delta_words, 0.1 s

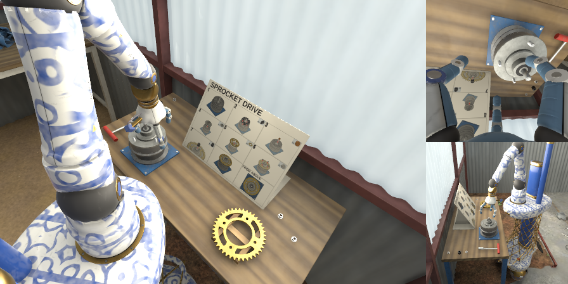R -156 590 606, 2 98 18, -44 -15 88, 110, tips 0 -64 146, 55 32 147, -54 31 147. Base. Camera 756, 5 72 69, 100 -7 0

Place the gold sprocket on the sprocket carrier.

R right 46 down 8 near 45 tipnear 3 cw 1 tipright 1 open 32t500481500i516509500m483510500 B500500500
